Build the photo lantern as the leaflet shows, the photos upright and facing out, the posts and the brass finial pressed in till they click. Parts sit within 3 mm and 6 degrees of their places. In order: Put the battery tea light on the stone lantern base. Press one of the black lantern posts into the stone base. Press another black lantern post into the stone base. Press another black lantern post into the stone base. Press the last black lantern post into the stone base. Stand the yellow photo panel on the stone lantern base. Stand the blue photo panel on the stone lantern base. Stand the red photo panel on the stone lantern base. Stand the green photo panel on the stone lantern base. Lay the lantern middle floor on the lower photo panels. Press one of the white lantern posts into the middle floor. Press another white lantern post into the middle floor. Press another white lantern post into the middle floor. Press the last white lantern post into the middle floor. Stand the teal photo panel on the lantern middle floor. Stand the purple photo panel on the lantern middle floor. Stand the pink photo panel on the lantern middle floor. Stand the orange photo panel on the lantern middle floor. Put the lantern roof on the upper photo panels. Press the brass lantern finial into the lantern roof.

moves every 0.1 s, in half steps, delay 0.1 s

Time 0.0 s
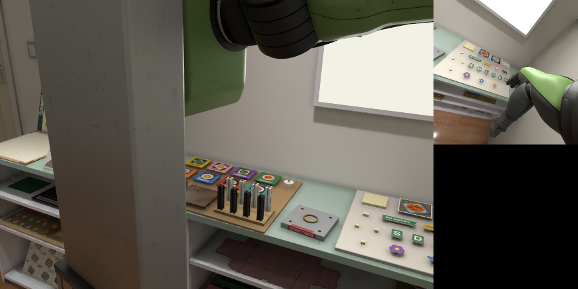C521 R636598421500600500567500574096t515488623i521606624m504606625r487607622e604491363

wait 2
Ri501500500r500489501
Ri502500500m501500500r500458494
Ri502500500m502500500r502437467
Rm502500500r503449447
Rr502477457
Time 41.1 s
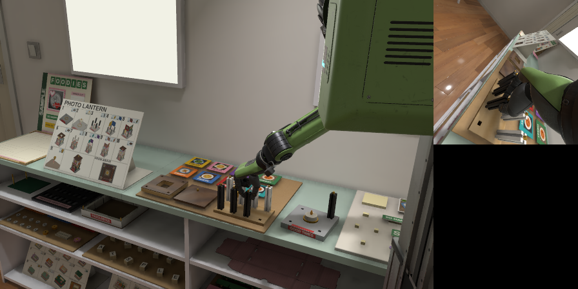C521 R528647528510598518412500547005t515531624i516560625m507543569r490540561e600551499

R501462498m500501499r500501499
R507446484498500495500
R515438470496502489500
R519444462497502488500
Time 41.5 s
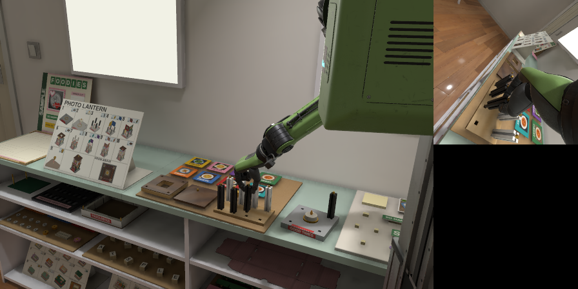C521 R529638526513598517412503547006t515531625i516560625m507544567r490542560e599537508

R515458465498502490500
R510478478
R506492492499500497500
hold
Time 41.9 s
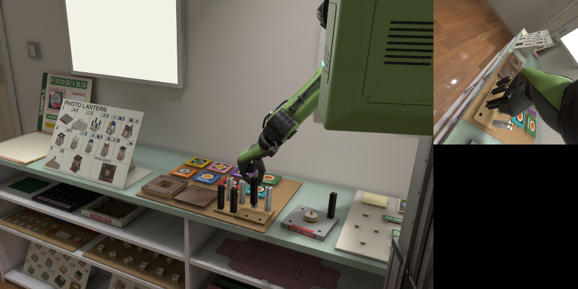C521 R532631520518597516413509548006t515531625i516560625m507544567r490542560e595528513

hold
B500500499
B500500490
B500500474
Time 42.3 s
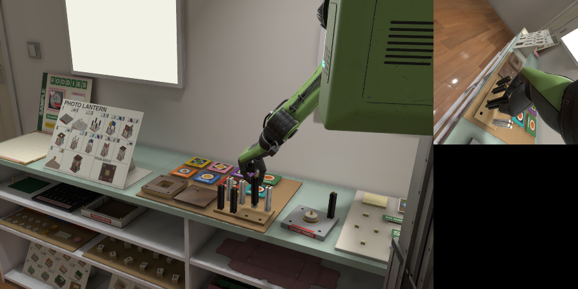C521 R532631521519597515413509548006t515531625i516560625m507544567r490542560e596528513

B500500456
R504500501 B500500443
B500500437
B500500438
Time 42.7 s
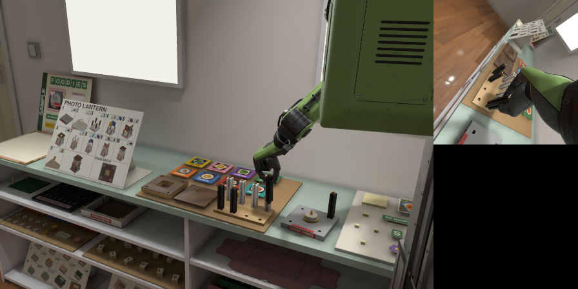C521 R547631525520597513419509557006t515531625i516560625m507544567r490542560e608528511

B500500446
B500500459
B500500477
hold
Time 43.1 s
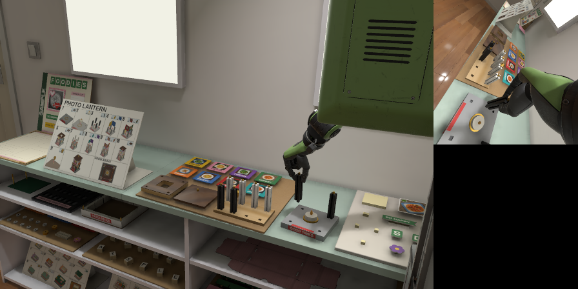C521 R570631528522597509429509570006t515531625i516560625m507544567r490542560e628528503

R496498500
hold
hold
hold
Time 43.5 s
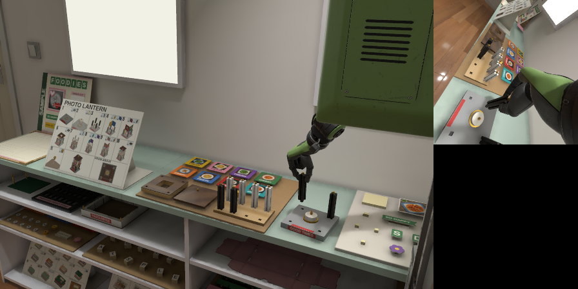C521 R570631528522597509430509570006t515531625i516560625m507544567r490542560e628528503

hold
R504506517500494500500
R510514534500486500500
R516524550500480502500
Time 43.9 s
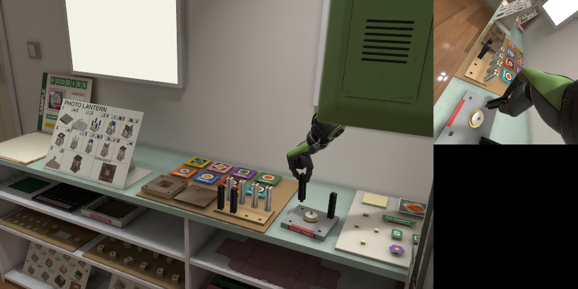C521 R570632530522597510427509568006t515531625i516560625m507544567r490542560e627527504

R523530553499478506500
R525534541501482508500
R517534524503488508500
R509532509505496507500
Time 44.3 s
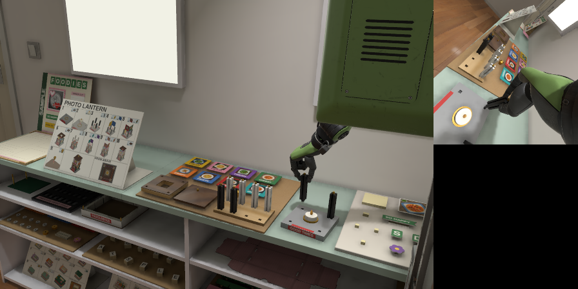C521 R574637539517598512419507558006t515531625i516560625m507544567r490542560e629531501

R504528501505500505500
R500518498
hold
hold
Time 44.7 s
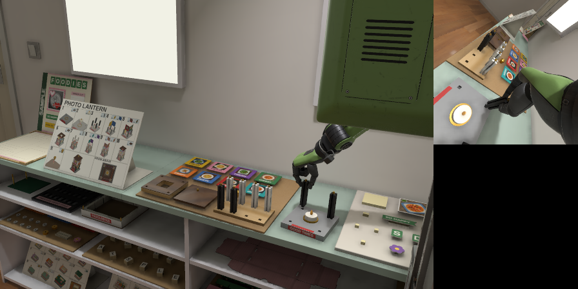C521 R576643540513598515418502557006t515531625i516560625m507544567r490542560e631540495

Rt501506498i500495499
R498500498
R499502496500502500500
R499504494500504498500
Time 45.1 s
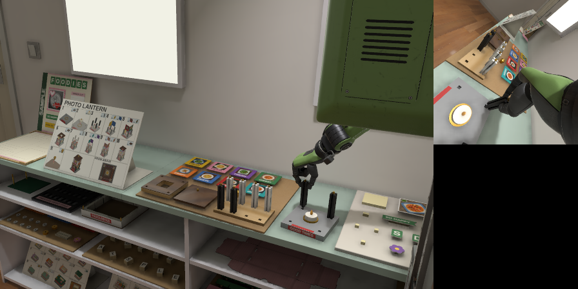C521 R575643540513598515418502557005t515532624i515561626m507544567r490542560e631540495

hold
R500504500
R500504500500502500500
R500504498
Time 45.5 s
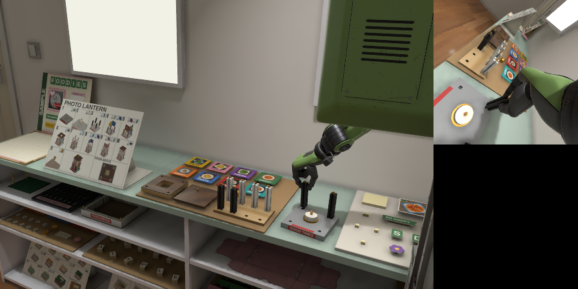C521 R576644540514598516419502558005t515532624i515561626m507544567r490542560e631542493

R500506498500500500500
R500506500
R500504500
R500502500500500500500
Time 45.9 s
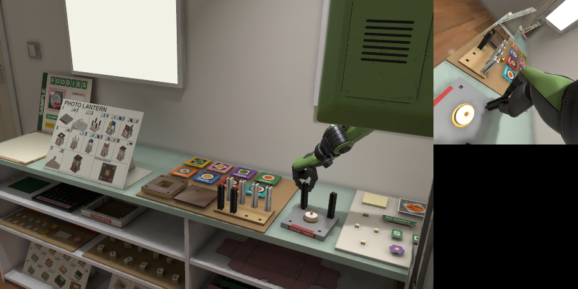C521 R575645539514598516419502559005t515532624i515561626m507544567r490542560e631543492

hold
hold
R499492504500496502500
R497486508498492504500
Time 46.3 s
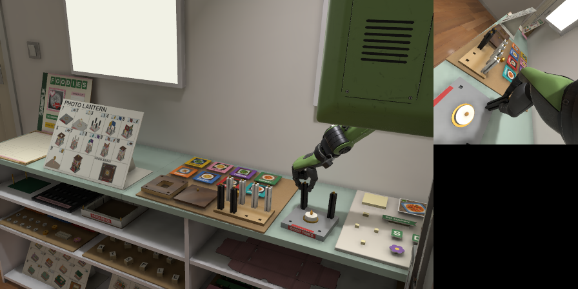C521 R575645539514598516419502559005t515532624i515561626m507544567r490542560e631542493

hold
R500500500
hold
hold
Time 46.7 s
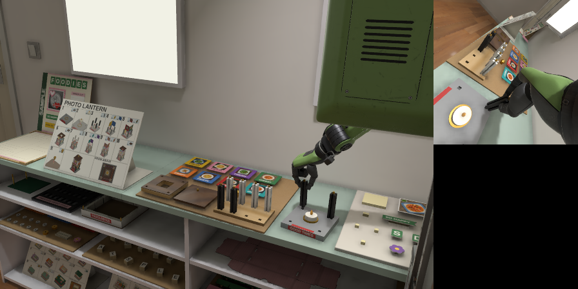C521 R575644540512598515417501556005t515532624i515561626m507544567r490542560e631541494

hold
hold
R500502502500498500500
R500502502500496502500
R500502500
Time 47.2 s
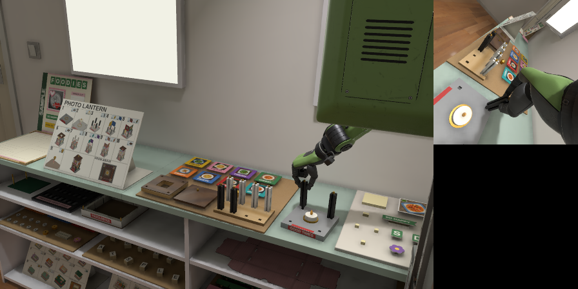C521 R575644541511598516417501555005t515532624i515561626m507544567r490542560e631541494

R500504498
R500506498
R500506500500500500500
R500506500
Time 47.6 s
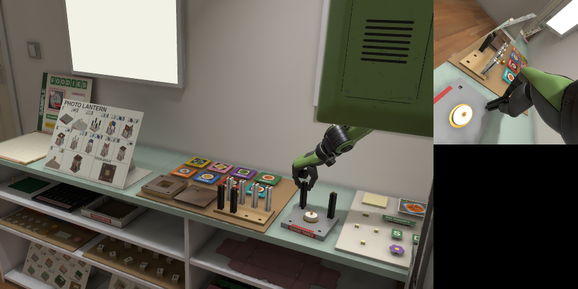C521 R575645540510598516416500554005t515532624i515561626m507544567r490542560e631542493

R500506500500500500500
Rt500504499i501493498
R498500500500500500500
hold
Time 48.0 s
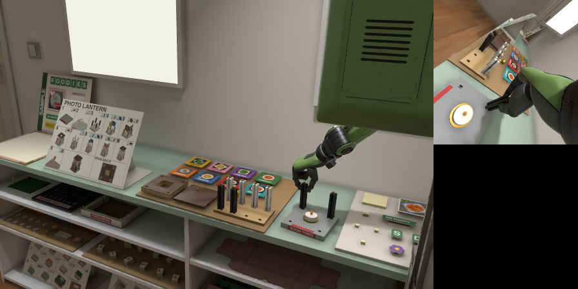C521 R575646540510598516416499554005t515532624i515561626m507544567r490542560e631544492

hold
R500504498
R502508496i501495498
R502512496500502500500t500504500i501495499
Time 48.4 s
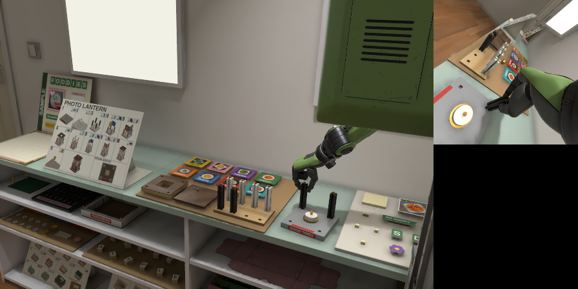C521 R575646540510598517416499554006t515532624i515560626m507544567r490542560e631544492

R502514498m500499501r500499501
R506516499502500502500t500504499i500496499
R508520499
R510520499m500500501
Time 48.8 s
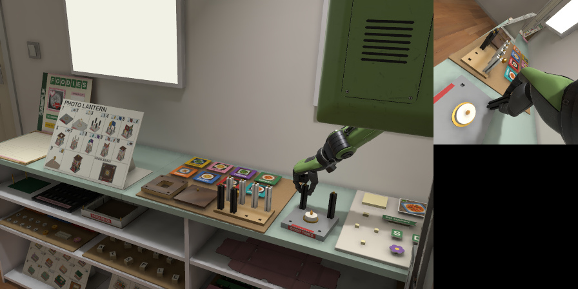C521 R576649540509598517416498555006t515531625i516560626m507544567r490541561e631548489

R512524500i500497499r500500501
R512524500m500500504
R510518499500502498500t500504499
R504504499
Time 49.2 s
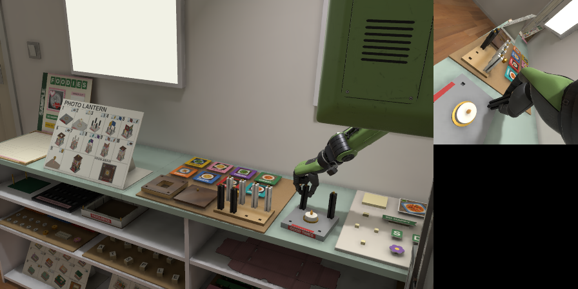C521 R576650540508598518416497554007t515530624i516559625m507545564r490541562e630549488

R498492500498502498500
R496486499498500500500
R496484499498500500500
R496486499
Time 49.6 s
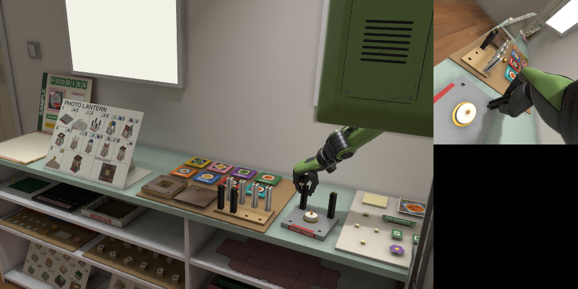C521 R576648540509598516416499555006t515531624i515561626m507544569r490541562e631546491

hold
hold
hold
Rt500501500i500498500
Rt499500500i500501500
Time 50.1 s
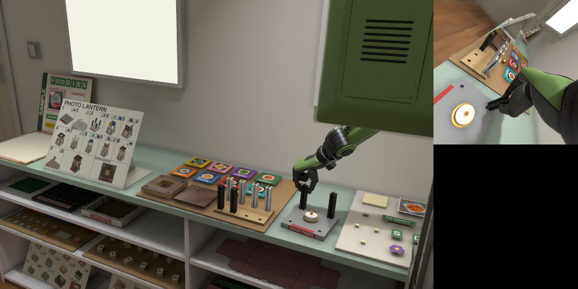C521 R575647540509598516417499555006t515531624i515561626m507544569r490541562e631545491

Rt500498500i500501500
Rt500497500i500503500
Rt500496500i499504500
Rt500496500i499506500m500500501r500500501
Rm500500502r500500502
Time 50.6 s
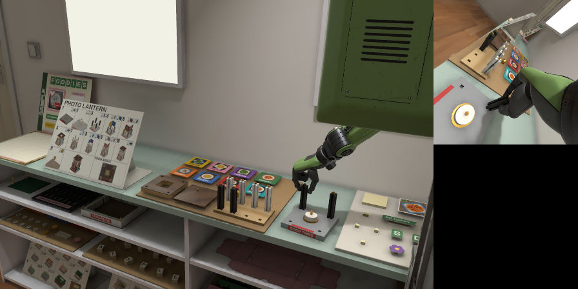C521 R575647540509598516417499555012t514528624i515565626m507544569r490541562e631545491

Rr500499503
Rm499500502
Ri501500499m499500502r500500502
R500492500500500498500
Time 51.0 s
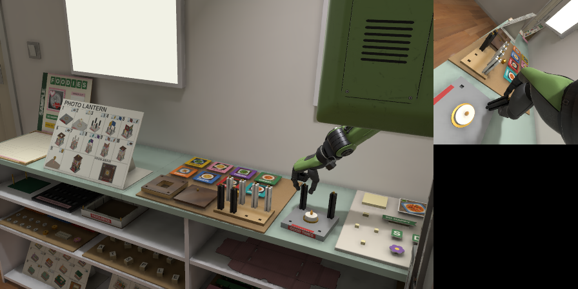C521 R575647540509598516417499555015t514526624i515568626m506544572r490540565e631545491

R500476500496500498500m500500502r500500501
R500462502495502495500
R499456504493504491500
R501458510495516491500
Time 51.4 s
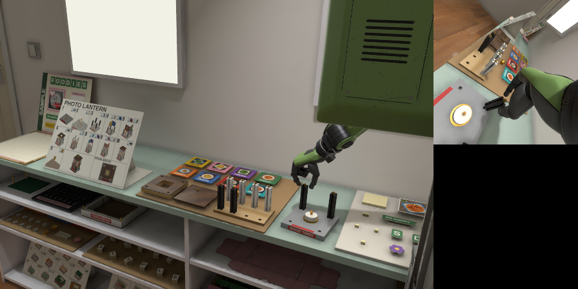C521 R576640540514598513417504556015t514526624i516568625m506544574r490540566e630535499

R505464521499536494500
R509472525504544497500
R509480521506536499500
R506486513504522499500
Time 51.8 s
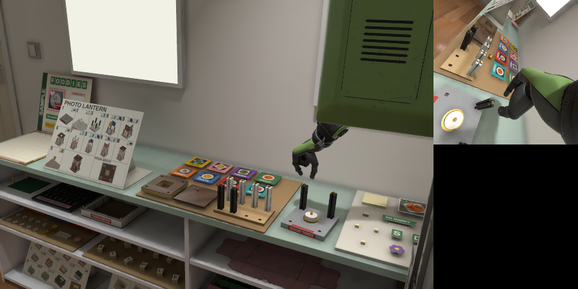C521 R577634545519598510435505576015t514526624i516568625m506544574r490540566e626527505

R503494504502510500500
hold
hold
hold
B500500504
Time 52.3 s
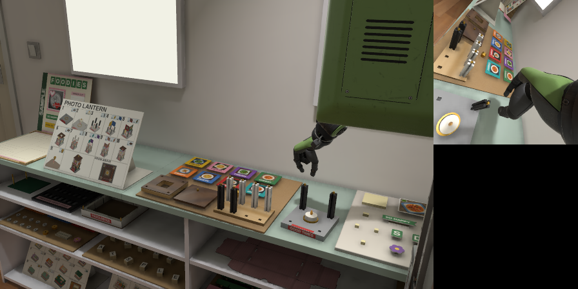C521 R578633545519598510438504579015t514526624i516568625m506544574r490540566e626527505

B500500515
B500500532
B500500547
R496498499 B500500559
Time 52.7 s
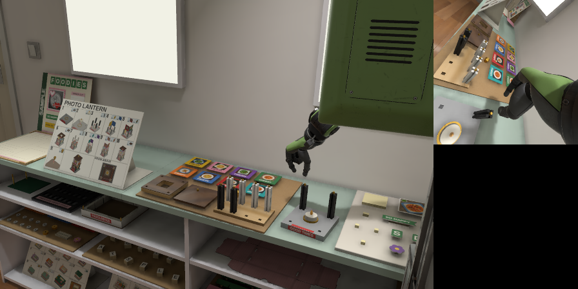C521 R565633545518598511432504573015t514526624i516568625m506544574r490540566e617527509

R496498499 B500500567
B500500570
B500500569
B500500562
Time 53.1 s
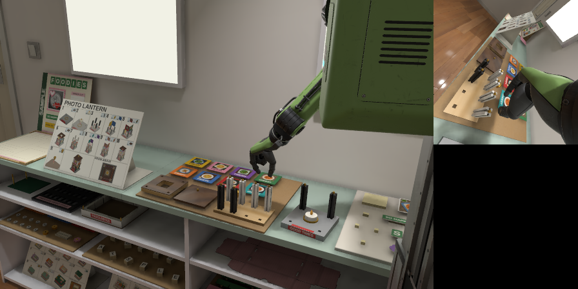C521 R534633540516598515419504558015t514526624i516568625m506544574r490540566e592527515

B500500551
B500500537
B500500522
R502500501
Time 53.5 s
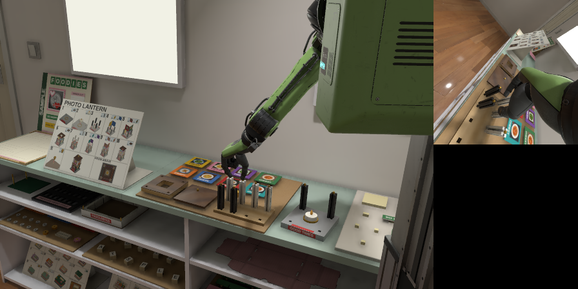C521 R517633534514598517412504548015t514526624i516568625m506544574r490540566e578527516

R503500502
hold
hold
hold
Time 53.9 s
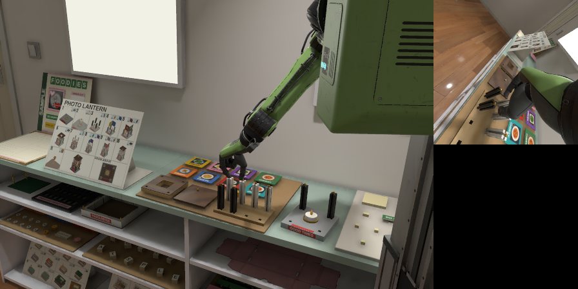C521 R518633534514598517412505548015t514526624i516568625m506544574r490540566e578526516

R501514498501498503500
R503532499501498505500
R504548498501498505500
R501554498501498505500
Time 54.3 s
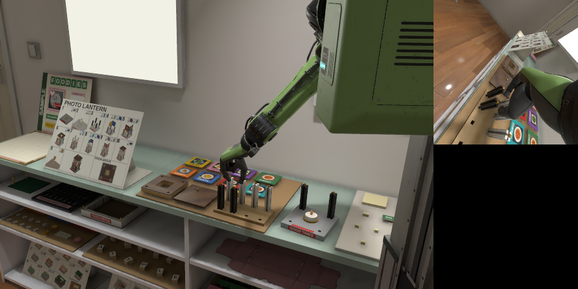C521 R518639534512598517412502547015t514526624i516568625m506544574r490540566e584536511

R498548496
R497536498502500501500
R496520500
hold
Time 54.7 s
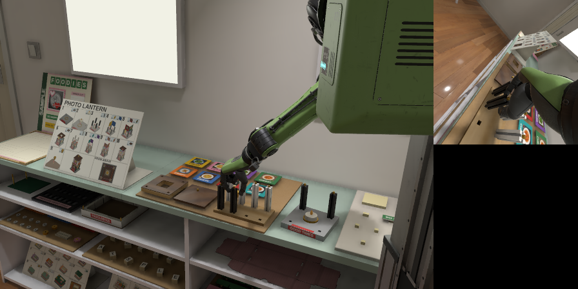C521 R518647534510598518412500547015t514526624i516568625m506544574r490540566e586548504

R500500500
Rt501504500i500498500
Rt501505500i500497500
hold
